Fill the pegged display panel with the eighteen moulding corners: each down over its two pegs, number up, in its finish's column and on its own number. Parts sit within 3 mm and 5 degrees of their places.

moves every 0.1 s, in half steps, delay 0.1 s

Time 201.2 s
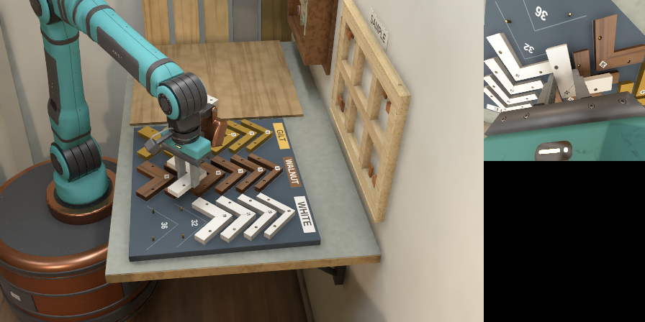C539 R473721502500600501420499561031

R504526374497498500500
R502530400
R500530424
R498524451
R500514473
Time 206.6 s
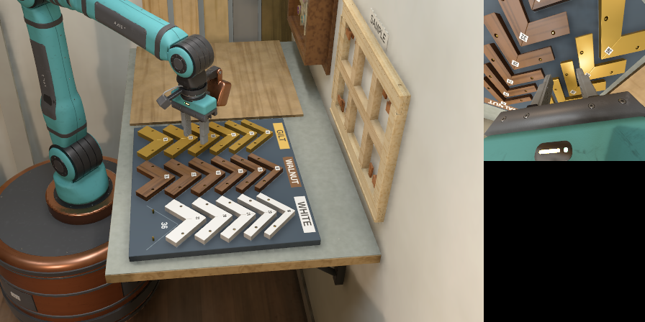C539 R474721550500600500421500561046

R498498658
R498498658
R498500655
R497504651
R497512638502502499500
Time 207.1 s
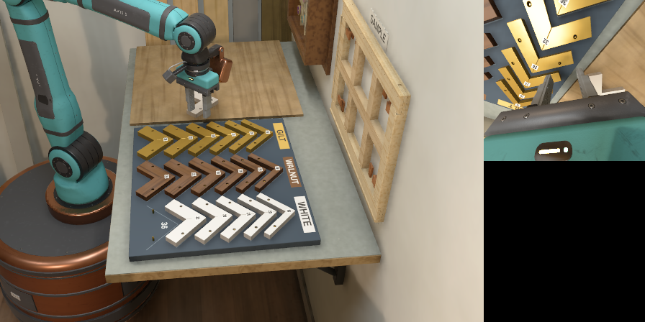C539 R474721579500600499421500561046

R498520622
R497524598
R498524572
R498518547
R499512528
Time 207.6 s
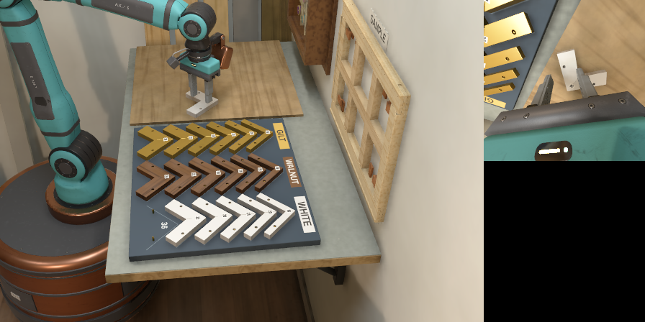C539 R474725601500600499421501561046

hold
hold
hold
hold
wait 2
R499498498
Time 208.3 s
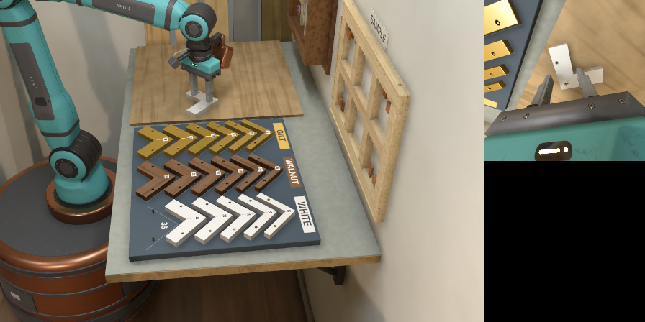C539 R474727605500600500421500561046

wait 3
R497500500
R497512500
R497526500
R500536500
R500540500
R498534501
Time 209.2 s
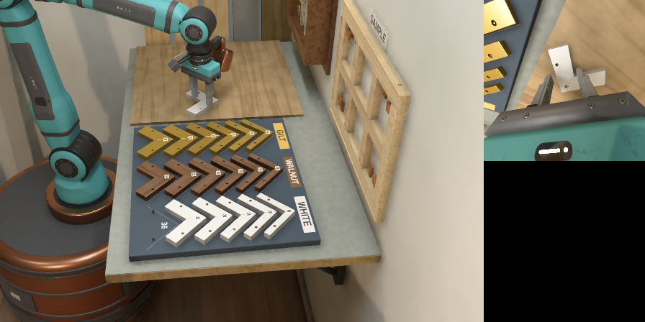C539 R474730605500600500421500561046

R498526501
R498516501
hold
hold
R497500500
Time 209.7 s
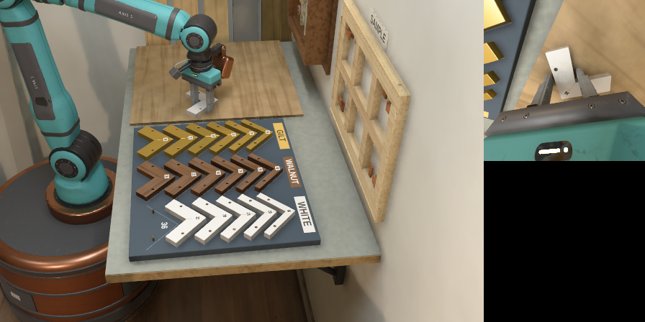C539 R474735605500600500421500561046

R497500500500500500460
R497498500500500500460
R497498500500500500465
hold
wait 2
R498482501
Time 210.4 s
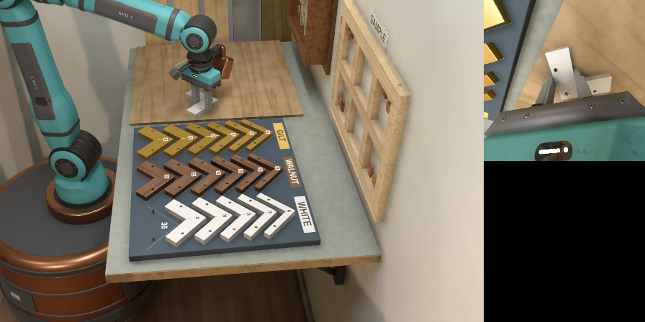C539 R474735605500600500421500561035

R499466498
R498446494
R496434485
R492434461
R490442432
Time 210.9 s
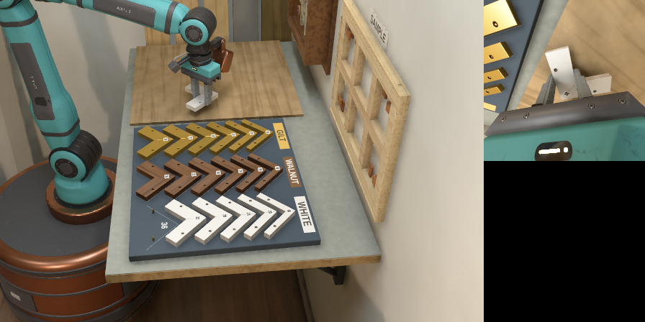C539 R474728603500600500421500561035

R484458395
R482472370
R478484352
R477492343
R477496340
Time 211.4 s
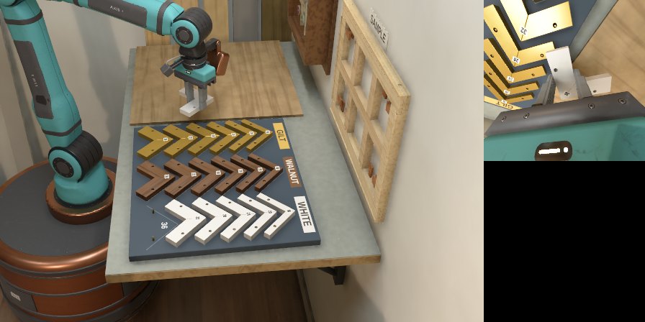C539 R471721583501600501421500561035

R476498339
R476498339
R476498339498498501500
R476498339
R476498339
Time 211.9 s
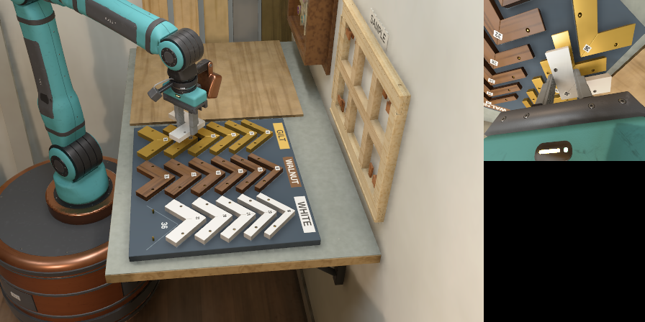C539 R467721553501600501421500561035

R475500337
R474498338
R474498338
R476498340
R476498340
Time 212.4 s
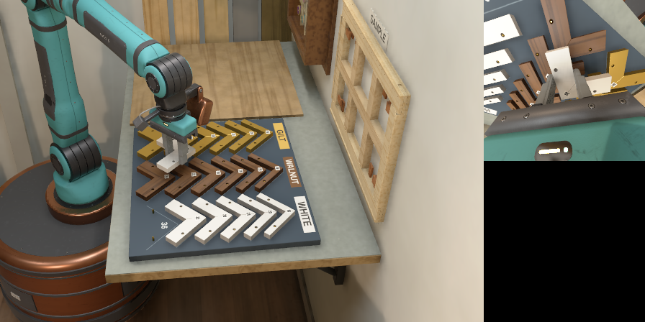C539 R463721523500600501421500561035

R477500339
R477502341
R478506346
R477516359
R480526375
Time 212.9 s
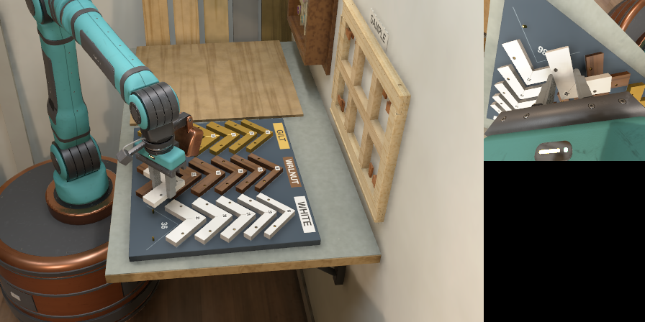C539 R460722493500600501421499561035

R485532401
R488530426
R492524453
R494514472
hold
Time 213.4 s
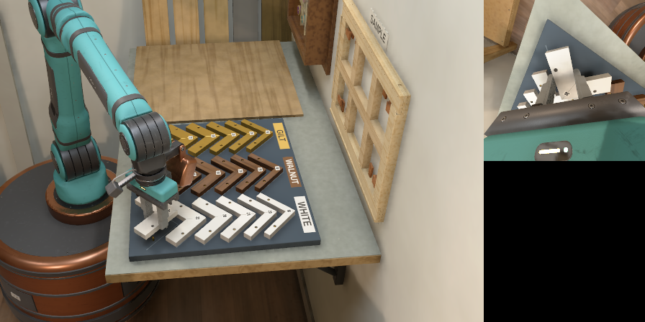C539 R457727476500600501421499561035

hold
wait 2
R498500501
R497504500
R497508500
R497510500
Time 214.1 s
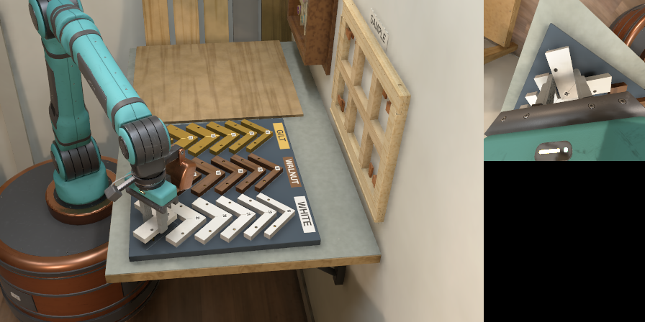C539 R457728475500600500421500561035

R498512501
R498512501
R498514501
R497514502
R497514502
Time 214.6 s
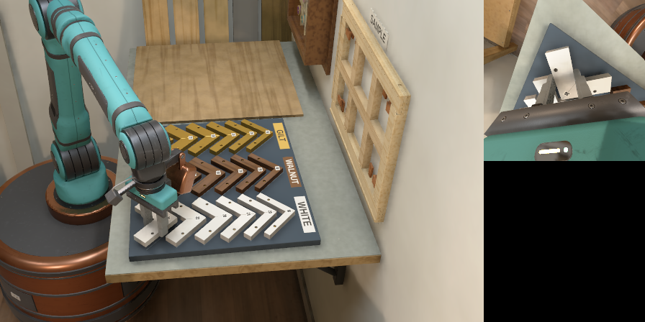C539 R457731475500600500421500561035

R497510502
R498506501
hold
hold
R498500501500500500510
R498500501500498500504
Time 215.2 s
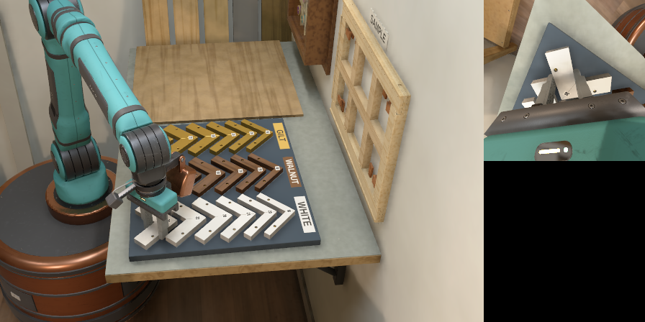C539 R457733475500600500421500561035

hold
hold
R497492502
R497478502
R498460501
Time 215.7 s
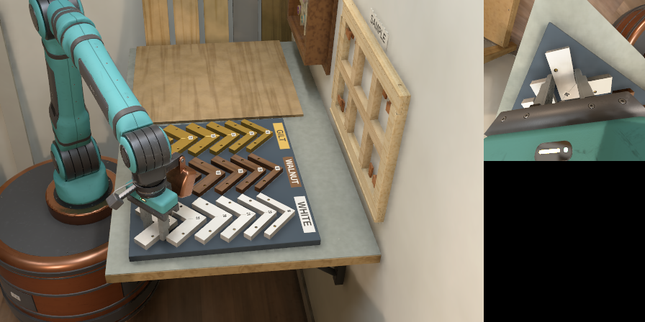C539 R457733475500600500420500560039

R500442503
R502424509502502499540
R510402523503502498540
R521384537506500495540
R532376556508500491540
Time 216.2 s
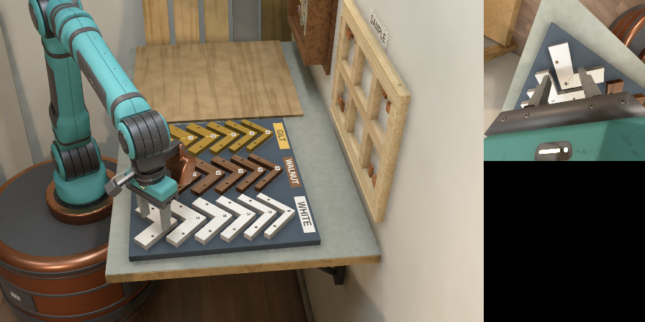C539 R458723476500600501420500561064

R542378571513500490527
R550386585516500488500
R557394598518500487500
R564400607521500484500
R568406616522500483500
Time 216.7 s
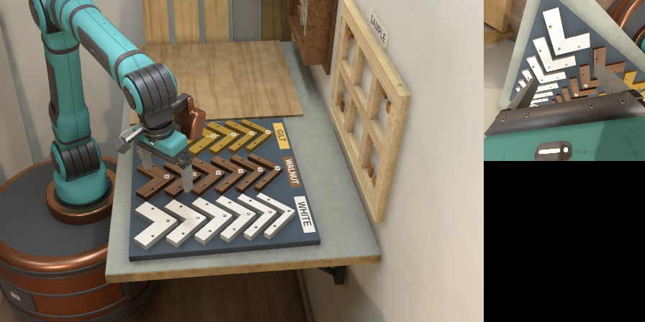C539 R466701489506599508420500561109

R570412618522500483500
R566422613521500484500
R557436598519500485500
R544452577516500488500
R528468554
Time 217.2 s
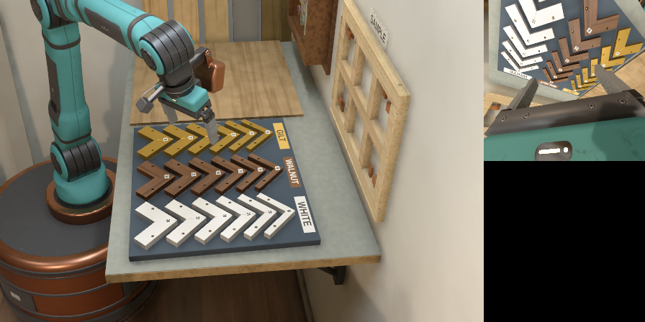C539 R479686509516596521421500561109

R517480532
hold
hold
R498496504502500499500
hold
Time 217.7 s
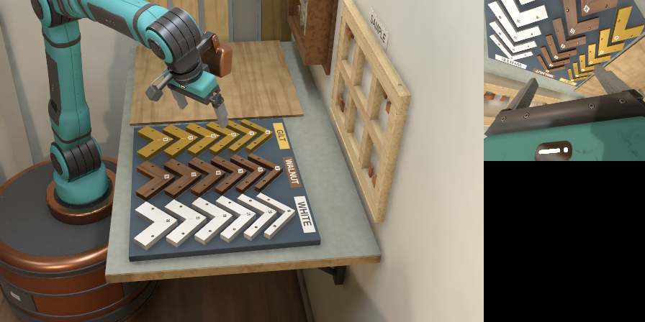C539 R483682516519595525420500561109

hold
hold
hold
hold
hold
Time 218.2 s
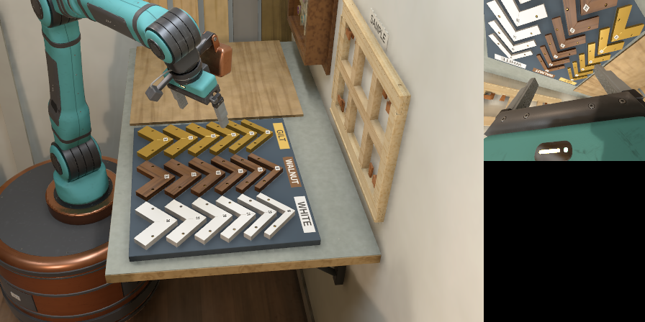C539 R483682516520595526420500561109

hold
R497496502
hold
hold
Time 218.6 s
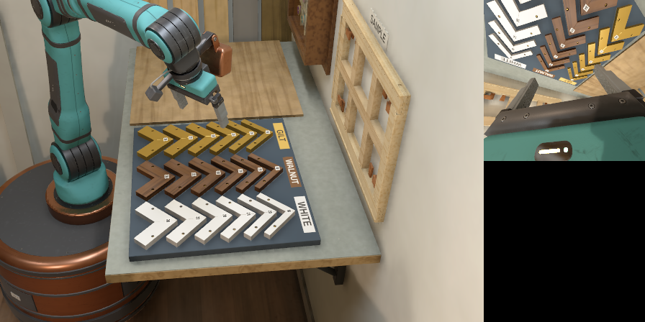C539 R483682516519595526420500561109

hold
R497498502
done
